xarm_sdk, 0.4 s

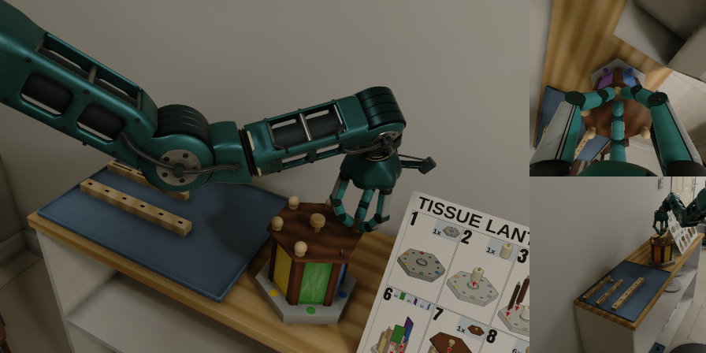R 256 -554 179, 0 0 -100, -89 46 0, 11, tips 0 -13 151, 12 7 152, -12 7 151. Base. Camera -337 -365 668, 82 -3 -57, 2 -100 8
arm.set_servo_cartesian([256.0, -554.1, 178.8, -179.9, 0.1, -117.1])
arm.set_gripper_position(60)
arm.move_thumb(0.0, -13.4, 150.9)
arm.move_index(11.9, 6.9, 151.7)
arm.move_middle(-11.7, 6.7, 151.5)
base.move(0.0, 0.0, 0.0)

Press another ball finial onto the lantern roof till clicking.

arm.set_servo_cartesian([256.1, -553.1, 161.5, -179.9, 0.1, -117.1])
arm.set_gripper_position(198)
arm.move_thumb(0.0, 16.4, 130.0)
arm.move_index(-26.1, -14.6, 114.7)
arm.move_middle(26.0, -15.1, 115.8)
